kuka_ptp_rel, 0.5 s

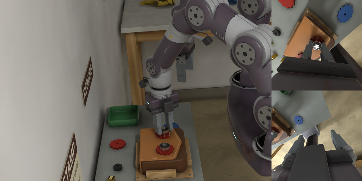R joints 35 -5 21 130 -1 33 -16, 259 -330 173, 0 -1 -100, -32 -95 1, 94. L joints -46 27 27 89 0 37 164, 348 -105 86, 0 0 -100, -88 -47 0, 30. Torso joints 718. Base. Camera 333 1141 857, 7 -89 -45, -100 -3 -9

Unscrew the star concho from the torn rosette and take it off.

L: PTP_REL {A1 -0.04, A2 -0.06, A3 0.02, A4 -0.04, A5 0.06, A6 0.09, A7 -25.12}
L: GRIP(45.1)
